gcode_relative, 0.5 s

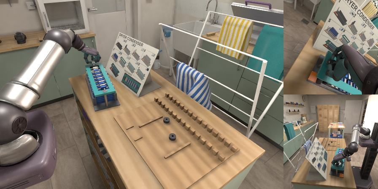R 437 613 116, 0 0 -100, 100 -7 0, 9, tips 18 30 107, 18 62 108, 6 44 64, -10 42 57, -22 41 52. Base. Camera 257 -480 639, 35 72 -59, 90 -44 0

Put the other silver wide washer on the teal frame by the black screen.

G91 G1 X-0.2 Y-0.4 Z-13.2 A0.0 B0.0 C0.0 S0.0
